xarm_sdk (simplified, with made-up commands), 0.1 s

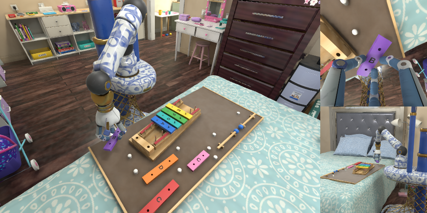R 458 -313 92, -1 -1 -100, -84 -55 1, 34, tips 0 -29 147, 19 13 146, -18 13 146. Base. Camera 900 -440 597, -58 51 -64, 65 76 1
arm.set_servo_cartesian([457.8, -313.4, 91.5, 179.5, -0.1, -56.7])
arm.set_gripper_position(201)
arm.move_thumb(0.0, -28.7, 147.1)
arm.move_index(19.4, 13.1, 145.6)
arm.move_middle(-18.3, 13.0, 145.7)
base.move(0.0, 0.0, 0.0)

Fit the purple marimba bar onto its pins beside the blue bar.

arm.set_servo_cartesian([470.9, -283.9, 110.2, 179.8, 0.5, -42.5])
arm.set_gripper_position(120)
arm.move_thumb(0.0, -24.3, 145.6)
arm.move_index(20.4, 11.9, 145.1)
arm.move_middle(-19.4, 11.4, 145.1)
